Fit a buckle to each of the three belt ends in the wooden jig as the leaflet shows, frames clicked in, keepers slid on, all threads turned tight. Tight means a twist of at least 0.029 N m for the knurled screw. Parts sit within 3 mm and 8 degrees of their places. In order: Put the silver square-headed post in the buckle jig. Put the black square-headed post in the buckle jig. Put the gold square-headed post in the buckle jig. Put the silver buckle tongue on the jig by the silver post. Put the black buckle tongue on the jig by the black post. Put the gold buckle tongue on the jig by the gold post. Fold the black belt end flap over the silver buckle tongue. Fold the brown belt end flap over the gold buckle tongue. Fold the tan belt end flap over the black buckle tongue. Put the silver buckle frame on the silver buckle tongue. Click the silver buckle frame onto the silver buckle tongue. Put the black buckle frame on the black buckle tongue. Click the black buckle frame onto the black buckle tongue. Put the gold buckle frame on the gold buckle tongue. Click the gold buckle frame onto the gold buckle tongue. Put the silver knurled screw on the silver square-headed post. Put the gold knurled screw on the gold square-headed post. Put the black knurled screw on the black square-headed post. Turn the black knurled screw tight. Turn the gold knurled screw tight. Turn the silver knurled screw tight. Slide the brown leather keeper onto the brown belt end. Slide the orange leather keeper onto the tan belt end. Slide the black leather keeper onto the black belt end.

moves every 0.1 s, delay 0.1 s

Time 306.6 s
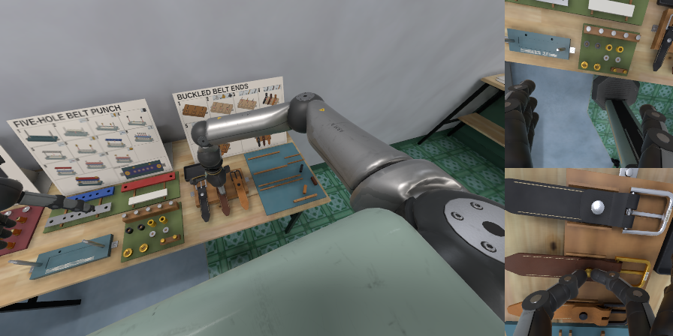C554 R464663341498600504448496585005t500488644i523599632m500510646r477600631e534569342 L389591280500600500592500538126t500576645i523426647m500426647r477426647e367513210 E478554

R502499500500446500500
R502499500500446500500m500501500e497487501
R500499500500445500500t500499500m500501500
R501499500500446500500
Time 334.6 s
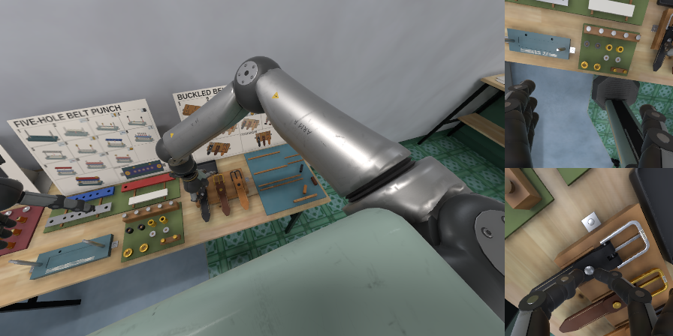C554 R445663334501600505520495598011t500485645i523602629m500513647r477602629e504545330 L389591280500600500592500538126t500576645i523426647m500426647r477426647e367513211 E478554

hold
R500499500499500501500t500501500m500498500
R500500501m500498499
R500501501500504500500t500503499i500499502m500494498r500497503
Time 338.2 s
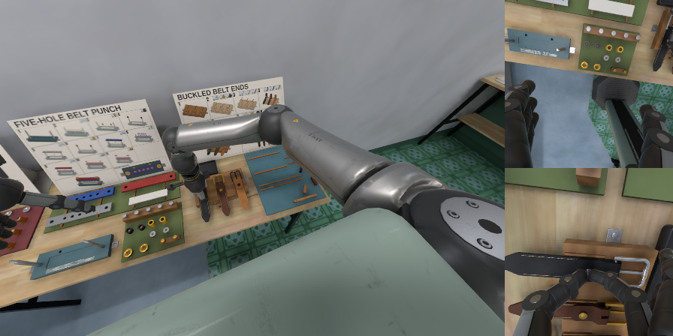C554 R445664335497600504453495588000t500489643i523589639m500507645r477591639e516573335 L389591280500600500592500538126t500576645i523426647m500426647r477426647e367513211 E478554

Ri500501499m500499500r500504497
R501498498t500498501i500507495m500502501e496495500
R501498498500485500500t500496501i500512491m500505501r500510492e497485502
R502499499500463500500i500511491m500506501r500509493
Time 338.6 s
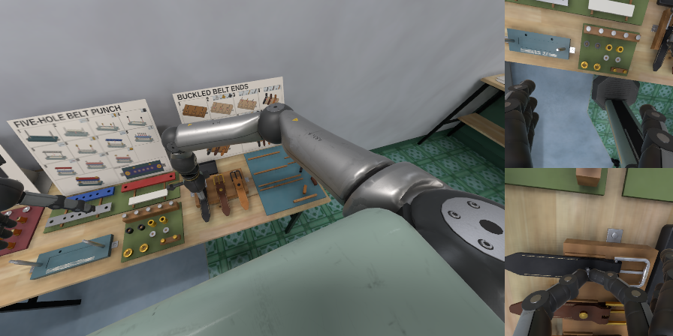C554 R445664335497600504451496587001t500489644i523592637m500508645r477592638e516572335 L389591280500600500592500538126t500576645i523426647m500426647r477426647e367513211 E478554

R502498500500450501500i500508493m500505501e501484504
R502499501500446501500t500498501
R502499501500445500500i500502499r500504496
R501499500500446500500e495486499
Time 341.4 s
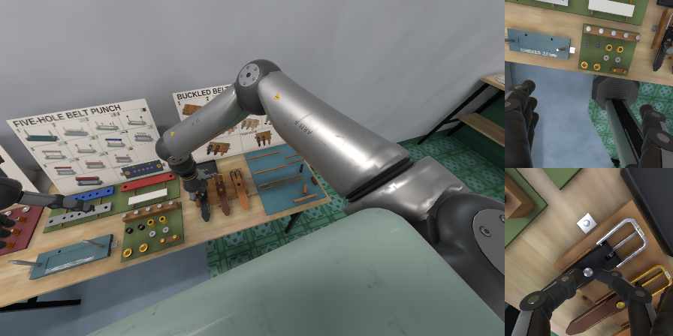C554 R445663335501600504525496597010t500485645i523602629m500513647r477599632e504546330 L389590280500600500592500538126t500576645i523426647m500426647r477426647e367512211 E478554

R502500499500498500500
hold
Rt500501500r500504497
Rm500499500
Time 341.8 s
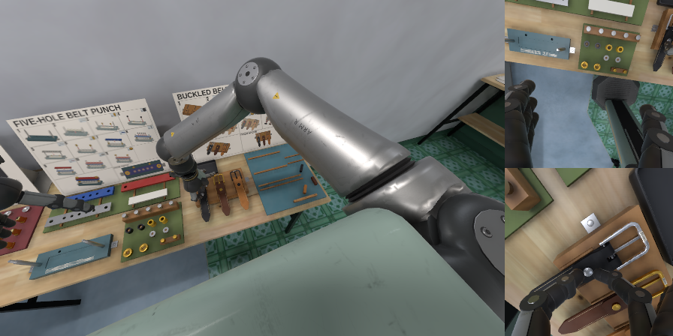C554 R445663335501600504520495598010t500485645i523602629m500513647r477599632e504546330 L389590280500600500592500538126t500576645i523426647m500426647r477426647e368512211 E478554

Rt500504498i500497502m500494498r500502499
R501500499500503501500t500502500i500500499m500498500r500501498
R501501499500507501500t500502499i500501500m500498499
R502501500500515500500t500503499i500498502m500497499r500498501
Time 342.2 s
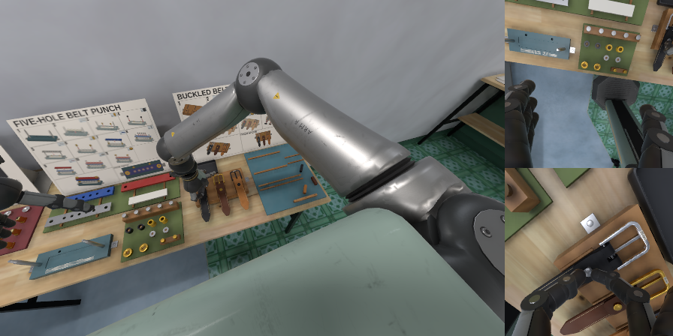C554 R445663335500600504524496597005t500487644i523601630m500510646r477601631e505546330 L389590280500600500592500538126t500576645i523426647m500426647r477426647e368512211 E478554

R502500500500524500500t500499500i500501499m500500501r500503498
R501500499500537500500t500502499i500497502m500496499r500502498
R501500499500549500500i500496504r500501499
R501500499500556500500t500503499i500496503r500499501
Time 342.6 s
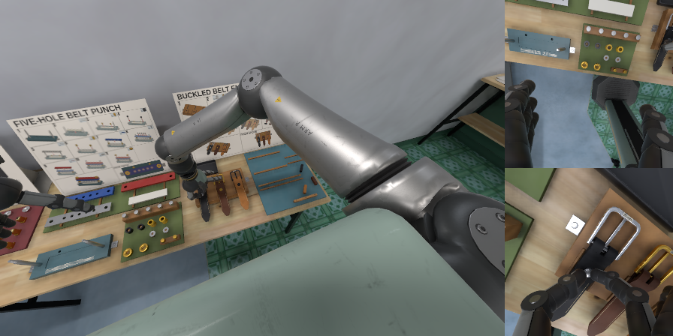C554 R445664335502600503564496577004t500488644i523600631m500509646r477598633e505550331 L389590280500600500592500538126t500576645i523426647m500426647r477426647e368512211 E478554

R501500499500557500500i500495504r500499501
R501500499500559500500i500496503r500499500
R501500499500558499500r500499501
R501500499500558499500e500512499
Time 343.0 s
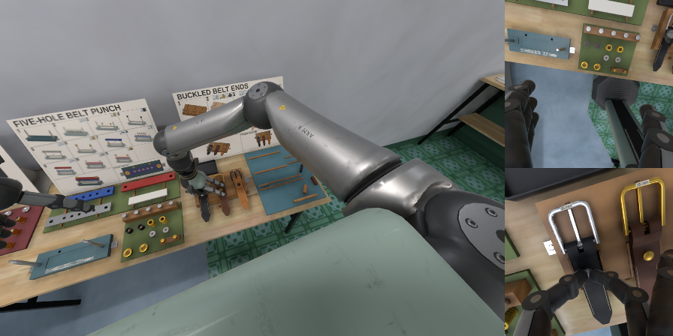C554 R445663335504600500600496501001t500490644i523592638m500508645r477595635e508558333 L389590280500600500592500538126t500576645i523426647m500426647r477426647e367512211 E478554

R501500499500558500500i500503498r500497502e502507501
R501500499500557500500r500499501e504504501
R501500499500559500500
R501500499500558500500
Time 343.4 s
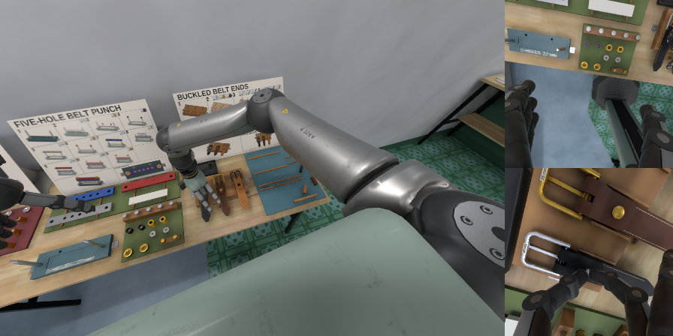C554 R445664335503600496565495424000t500490643i523594637m500508645r477592638e509562333 L389591280500600500592500538126t500576645i523426647m500426647r477426647e367513211 E478554

R502501500500556500500e507508503
R502500500500556499500
R502500499500557499500
R502500499500558500500
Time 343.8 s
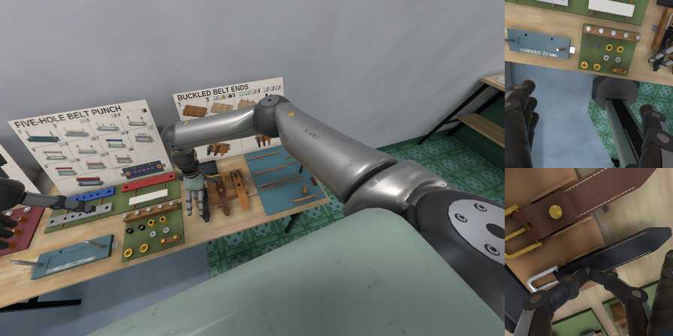C554 R445665335499600495484494401000t500490643i523595636m500507645r477594636e513566335 L389591280500600500592500538126t500576645i523426647m500426647r477426647e367513211 E478554

R502500499500557500500
R501501498500557500500
R501500498500557499500e505511499
R501500498500555499500e501502500
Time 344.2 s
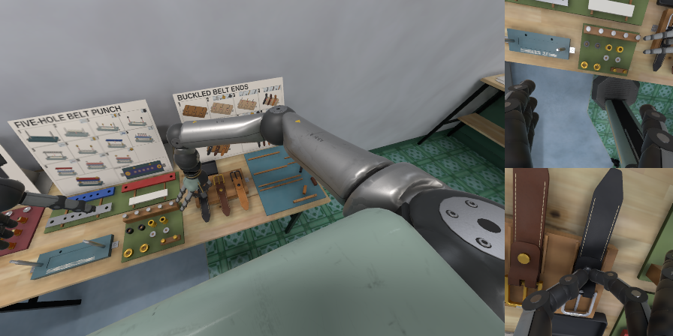C554 R445664335495600497414495449000t500490643i523595636m500507645r477594636e518574335 L389591280500600500592500538126t500576645i523426647m500426647r477426647e367513211 E478554

R501501498500555500500e499498501
R501501498500555500500e499498500
R501500498500555500500e496497499
R501500498500555500500e494493499
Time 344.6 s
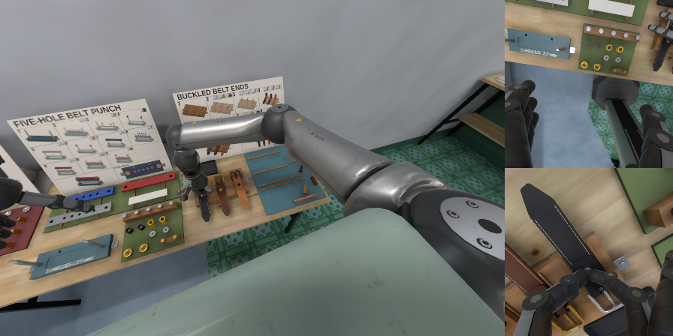C554 R445664335495600501404495529000t500490643i523595636m500507645r477594636e518573336 L389591280500600500592500538126t500576645i523426647m500426647r477426647e367513211 E478554

R501500499500555500500
R501500499500550500500e494505496
R501501498500530500500
R501500498500510500500
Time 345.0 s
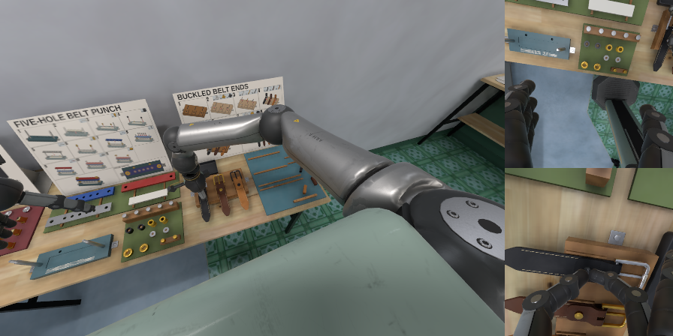C554 R445664335497600503450496587000t500490643i523595636m500507645r477594636e517573335 L389591280500600500592500538126t500576645i523426647m500426647r477426647e367513211 E478554

hold
hold
R501499499
R501498499500496500500t500498501i500502498m500500501r500503498e497491501
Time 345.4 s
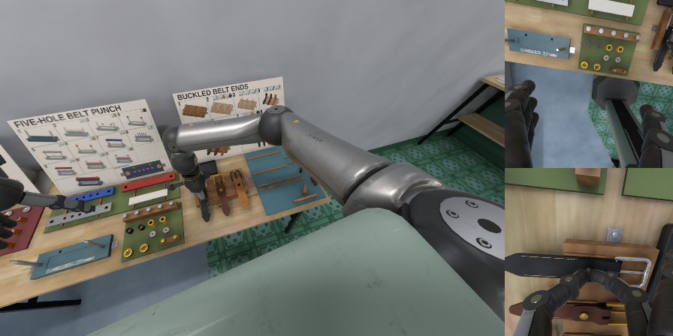C554 R445664335497600503454496589000t500491643i523595636m500508645r477594636e517573335 L389591280500600500592500538126t500576645i523426647m500426647r477426647e367513211 E478554

R501498499500477500500t500496501i500504496m500503501r500504496e498482503
R501498499500456500500t500495502i500508493m500505502
R502499499500447501500i500509492m500505501r500504496
R502499500500446501500t500497501
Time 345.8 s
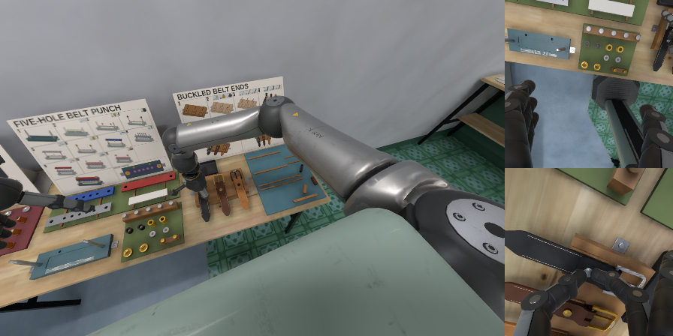C554 R445663335496600502421496561005t500487644i523596635m500511646r477595636e516568336 L389591280500600500592500538126t500576645i523426647m500426647r477426647e367513211 E478554

R502499500500446500500i500505495r500505496e495484500
R501499500500446500500i500503498
R501499500500445501500
R501499500500446501500i500504496r500504497
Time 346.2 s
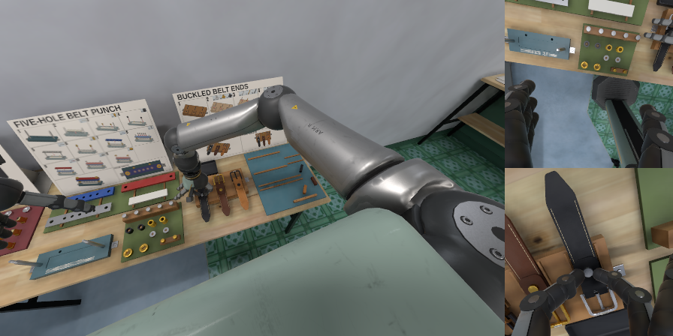C554 R445664334495600499402495483010t500485645i523600632m500513647r477597634e515562336 L389591280500600500592500538126t500576645i523426647m500426647r477426647e367513211 E478554

R501499500500446500500r500504496
R501499500500445500500i500502498
R501499500500446501500r500503497
R502499500500446501500
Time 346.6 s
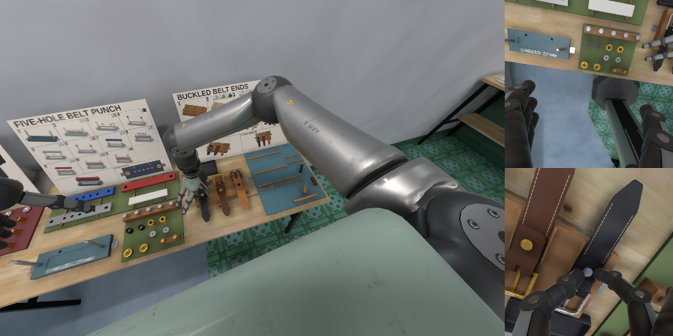C554 R445664335497600496445495417010t500485645i523603629m500513647r477600631e512556335 L389591280500600500592500538126t500576645i523426647m500426647r477426647e367513211 E478554

R502499499500445500500e484483492
R501499500500445500500r500501499
R501498499500446500500e489495494
R501499499500446500500e493505496
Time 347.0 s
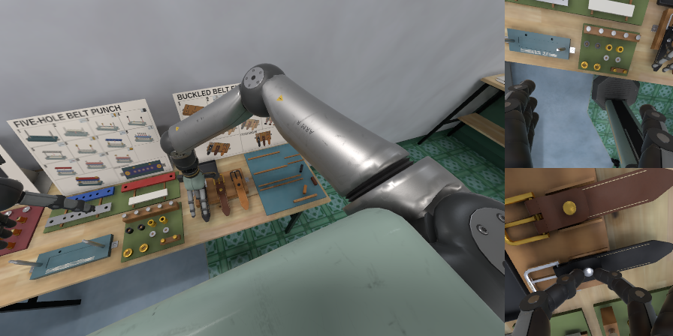C554 R445664335501600495524495403010t500485645i523603629m500513647r477602629e507549332 L389591280500600500592500538126t500576645i523426647m500426647r477426647e367513211 E478554

R501500499500446501500e496507497
R501499500500446501500e495502497
R502499499500445500500e495503497
R501499499500445500500e495502498
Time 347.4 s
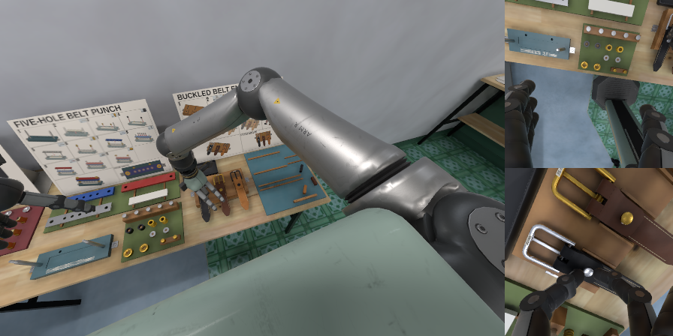C554 R445664335504600497587495451010t500485645i523603629m500513647r477602629e505550331 L389591280500600500592500538126t500576645i523426647m500426647r477426647e367513211 E478554

R501500498500445500500e496502498
R501498500500446501500e499500499
R501499499500446501500e501503500
R502499499500445500500e500499501
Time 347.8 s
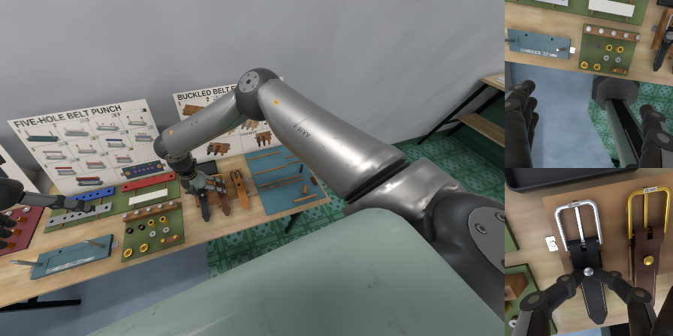C554 R445664335504600501595496531010t500485645i523603629m500513647r477602629e504550330 L389591280500600500592500538126t500576645i523426647m500426647r477426647e368513211 E478554

R502499499500445500500e499497499
R501499499500447501500e501497500
R501500499500455501500e502499501
R502499500500465500500
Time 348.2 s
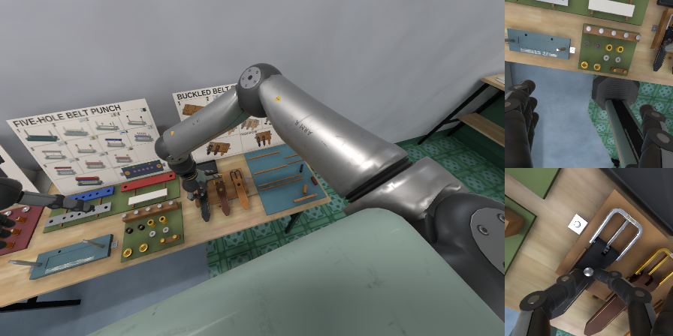C554 R445663334501600504544496590010t500485645i523603629m500513647r477602629e505548331 L389590280500600500592500538126t500576645i523426647m500426647r477426647e368512211 E478554

R502498501500481500500
hold
R501499499500499500500
hold
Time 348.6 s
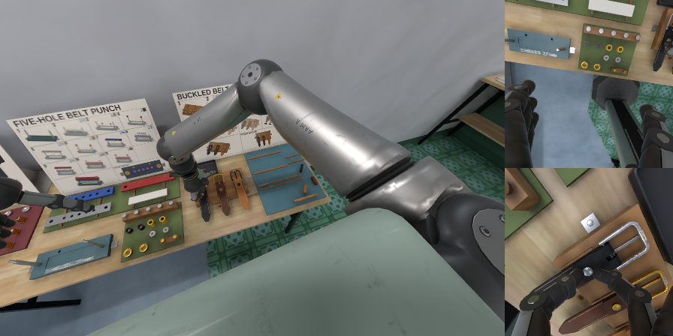C554 R445663335501600504521496598010t500485645i523603629m500513647r477602629e505547331 L389590280500600500592500538126t500576645i523426647m500426647r477426647e368512211 E478554

hold
Rt500502500m500498500
R501500499500501500500t500502499i500499501m500496499r500500501
R501501499500505500500t500505498i500496504m500492497r500497503
R501501499500510500500t500501500i500500501m500499500r500500501
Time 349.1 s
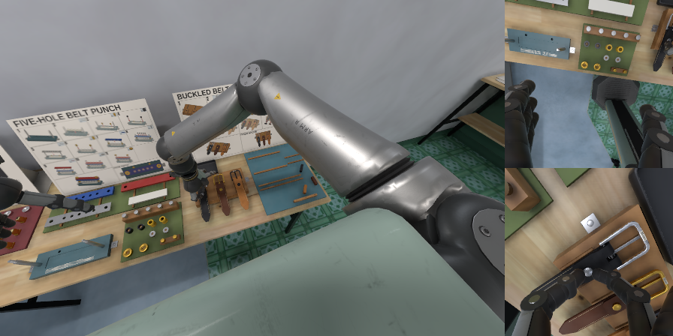C554 R445663335501600504522496597007t500487645i523603629m500511646r477603629e505547331 L389590280500600500592500538126t500576645i523426647m500426647r477426647e368512211 E478554

R501501500500519500500t500502500i500499501m500497499r500499501
R501501499500529500500t500504499i500498502m500494498r500496503
R502501499500542500500i500496504r500495504
R501501499500553500500i500495504r500496503
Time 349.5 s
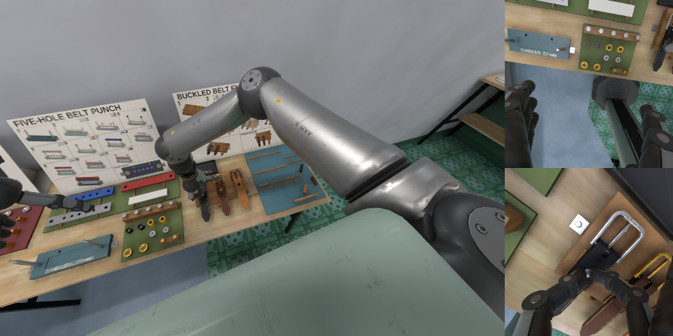C554 R445664335502600503554496584002t500489644i523600632m500509645r477598633e505550331 L389590280500600500592500538126t500576645i523426647m500426647r477426647e367512211 E478554

R501501499500558500500t500504499m500494498r500499501
R501502498500558500500i500495504m500493497r500499501
R501502498500558500500t500504499i500493505m500492497r500498501
R501502498500559499500t500502499m500493498r500497502e500512498
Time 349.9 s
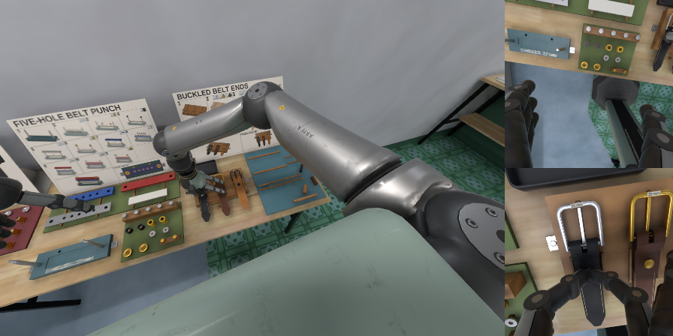C554 R445664335504600500599496514000t500491643i523595636m500508645r477593637e507558332 L389590280500600500592500538126t500576645i523426647m500426647r477426647e367512211 E478554

R501503499500559499500t500501499i500497502m500495498e499507498
R501503498500559500500t500499500i500498501m500497499r500498501e502507501
R501503498500558500500i500500499m500498500r500499500
R501504499500558500500t500500501i500501499m500496499r500501499e505510502
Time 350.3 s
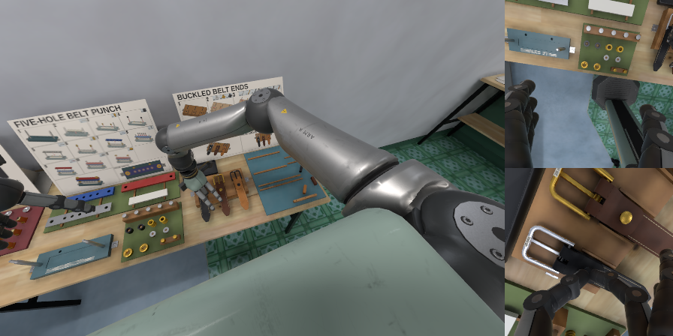C554 R445664335503600497574495433000t500491643i523589640m500508645r477589639e509561333 L389591280500600500592500538126t500576645i523426647m500426647r477426647e367513211 E478554

R500504499500558500500t500502499i500498501m500493497r500498501e506509502
R500504499500558500500t500503499i500493504m500492497r500494503e508514502
R500504499500559500500t500502499i500493504m500493497r500493504e509520501
R501505499500559500500i500493504m500493497r500493504e509519501
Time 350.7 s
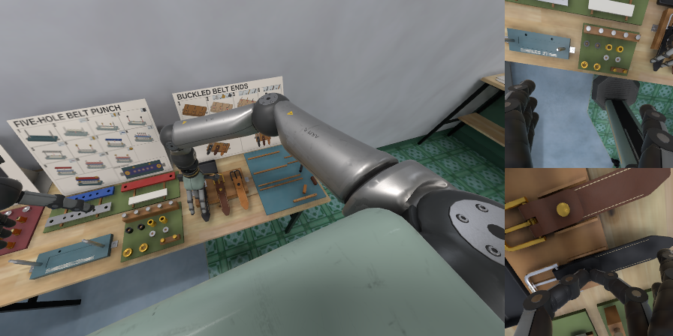C554 R445664335500600495496495400000t500492643i523586641m500507645r477586641e512565335 L389590281500600500592500538126t500576645i523426647m500426647r477426647e367513211 E478554

R501504499500558500500i500495503m500493497r500494503
R501504499500558500500t500502500i500495502r500495502
R502504499500558500500i500497501
R502505498500557500500r500498501e503510499
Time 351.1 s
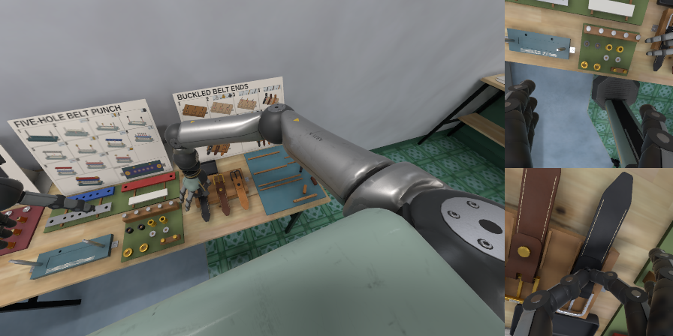C554 R445664335496600497421495439000t500492642i523579645m500507644r477579644e517572335 L389591281500600500592500538126t500576645i523426647m500426647r477426647e367513211 E478554

R502505498500556500500i500499500e502502500
R502505498500556500500e500500500
R502505498499556500500e496500499
R501505498499556500500e496496499
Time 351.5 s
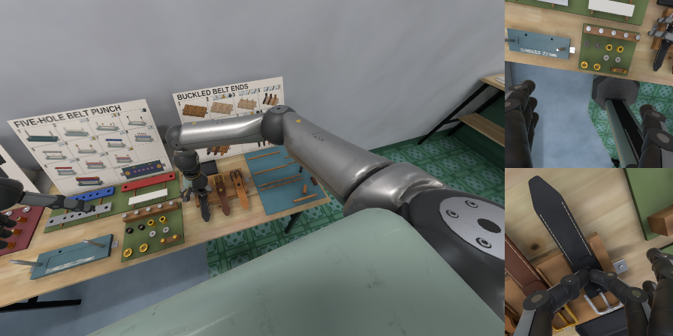C554 R445664335495600501402495519000t500492642i523578645m500507645r477578645e518574336 L389591281500600500592500538126t500576645i523426647m500426647r477426647e367513211 E478554

R501505498500556500500e495501497
R501505497500556500500e495506496
R501505497500541500500e495505496
R501505497500518500500e498502498
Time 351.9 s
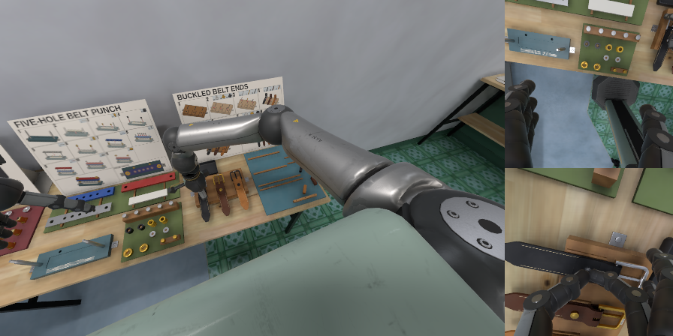C554 R445664335497600504446495584000t500492642i523578645m500507645r477578645e516573335 L389591281500600500592500538126t500576645i523426647m500426647r477426647e367513211 E478554

hold
hold
Rm500492497
R501502498t500499500i500503499m500496498r500503499
R501499498t500488502i500511494m500509501r500513493e498495500
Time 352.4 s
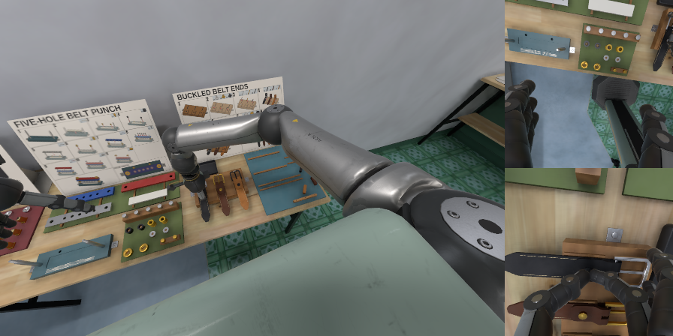C554 R445664335497600504453495588000t500492642i523578645m500507645r477578645e516573335 L389591281500600500592500538126t500576645i523426647m500426647r477426647e367513211 E478554

R501495498t500476503i500520488m500522502r500520488e497491501
R503490498t500474502m500525502r500516490e501487503
R513489501500501500500i500512492r500512491e508483507
R527492504500502500500t500489500i500508494r500507494e522484512
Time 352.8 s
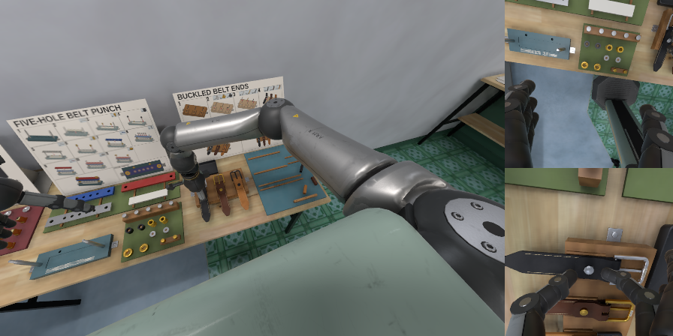C554 R446662335497600504453495588036t500473645i523595635m500527647r477596635e516569336 L389591280500600500592500538126t500576645i523426647m500426647r477426647e368513211 E478554

R540496506i500506495r500506495
R549498508499502500500
R551499509499503500500
R552499508
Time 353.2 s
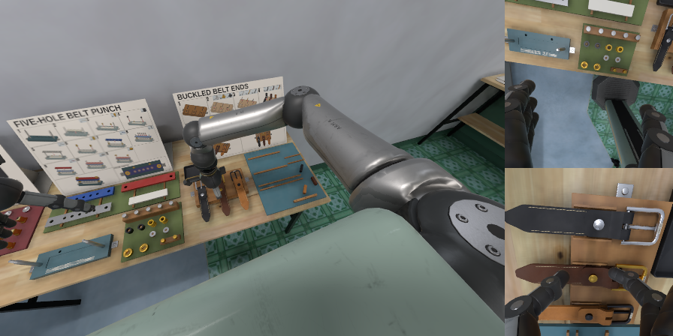C554 R463660338498600504456496590049t500466645i523602629m500533647r477603629e530565342 L389591280500600500592500538126t500576645i523426647m500426647r477426647e367513211 E478554

R552499508500502500500e548495507
R552500508500503500500
R552500508
R553500508499502499500
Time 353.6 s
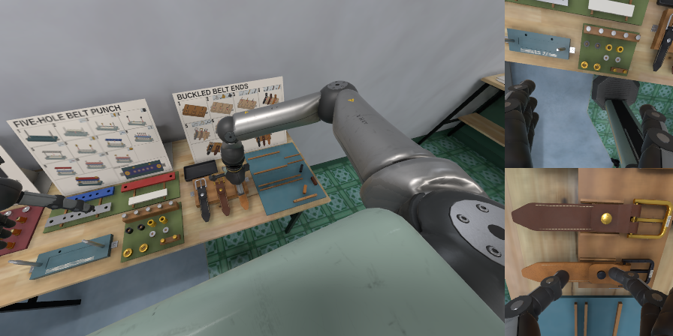C554 R485660342497600504459495591049t500466645i523602629m500533647r477603629e552564345 L389591280500600500592500538126t500576645i523426647m500426647r477426647e367513210 E478554

R553499508499503499500
R553500508e549495491
R552500508500502500500e547494488
R551499508500503500500e547494485
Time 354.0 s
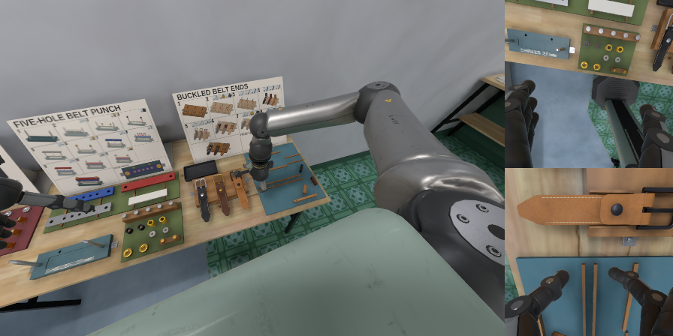C554 R508660346498600503462496592049t500466645i523603629m500533647r477603629e574563343 L389591280500600500592500538126t500576645i523426647m500426647r477426647e367513210 E478554

R552499508500503500500e545495482
R552500508500502500500e545495479
R551500508500502500500
R552499508500502500500
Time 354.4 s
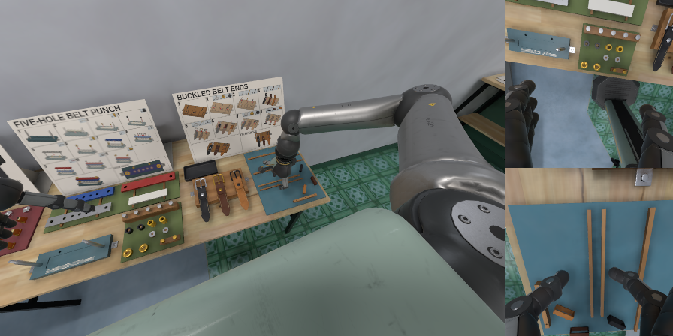C554 R530660350498600504466496594049t500466645i523603629m500533647r477603629e595560335 L389591280500600500592500538126t500576645i523426647m500426647r477426647e367513210 E478554

R552499508499503500500
R551500508
R550500508500502499500
R550501508500503499500
